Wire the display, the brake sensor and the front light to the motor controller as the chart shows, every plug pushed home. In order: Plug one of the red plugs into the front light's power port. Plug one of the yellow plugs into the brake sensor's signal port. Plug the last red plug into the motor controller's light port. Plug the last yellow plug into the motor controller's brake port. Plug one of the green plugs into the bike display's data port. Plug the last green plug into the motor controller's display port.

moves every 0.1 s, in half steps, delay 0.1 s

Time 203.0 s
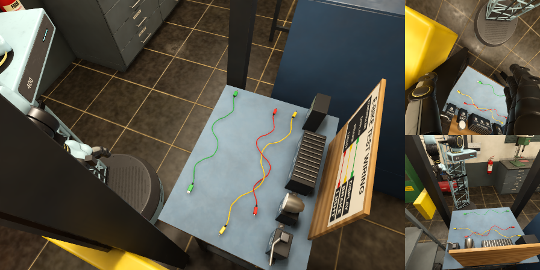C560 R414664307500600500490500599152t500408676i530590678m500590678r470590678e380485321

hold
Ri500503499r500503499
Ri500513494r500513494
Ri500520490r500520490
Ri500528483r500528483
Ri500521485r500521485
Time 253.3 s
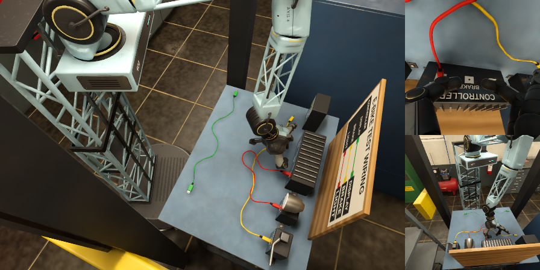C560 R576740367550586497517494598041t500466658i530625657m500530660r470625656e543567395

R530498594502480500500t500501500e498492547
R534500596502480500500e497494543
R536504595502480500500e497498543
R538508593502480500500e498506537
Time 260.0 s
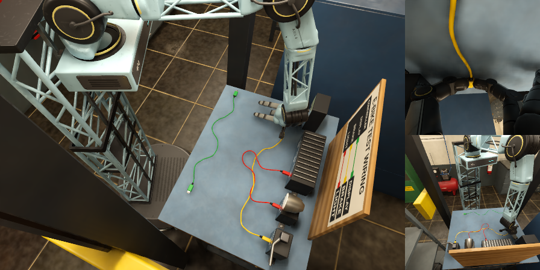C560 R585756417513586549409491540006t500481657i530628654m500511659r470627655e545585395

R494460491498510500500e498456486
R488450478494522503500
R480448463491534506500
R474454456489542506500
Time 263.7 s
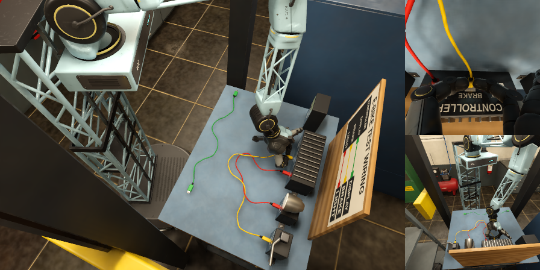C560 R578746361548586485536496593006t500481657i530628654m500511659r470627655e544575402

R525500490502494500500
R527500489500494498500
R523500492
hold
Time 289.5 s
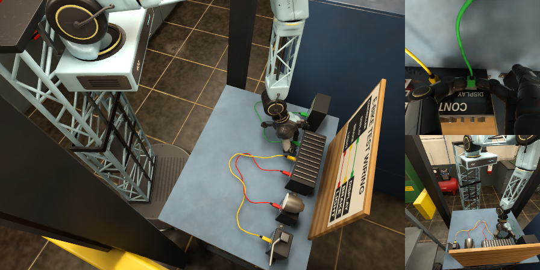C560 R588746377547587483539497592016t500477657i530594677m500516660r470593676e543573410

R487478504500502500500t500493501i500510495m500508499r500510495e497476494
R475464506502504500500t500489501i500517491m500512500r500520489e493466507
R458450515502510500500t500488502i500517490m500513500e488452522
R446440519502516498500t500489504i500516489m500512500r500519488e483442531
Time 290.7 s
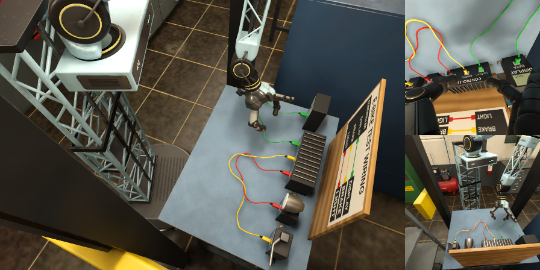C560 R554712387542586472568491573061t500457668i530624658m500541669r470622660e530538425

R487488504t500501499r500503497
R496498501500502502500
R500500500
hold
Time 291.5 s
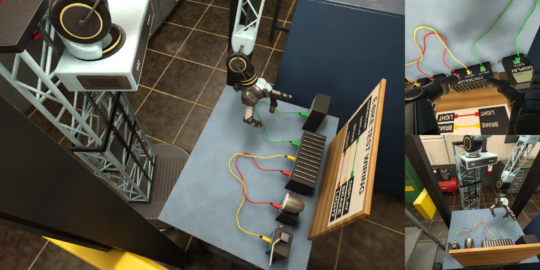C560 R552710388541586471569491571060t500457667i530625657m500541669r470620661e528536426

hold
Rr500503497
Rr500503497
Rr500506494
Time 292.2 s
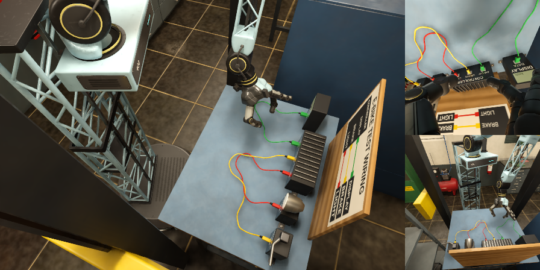C560 R552710388541586471569491571060t500457667i530625657m500541669r470619662e528536426

done
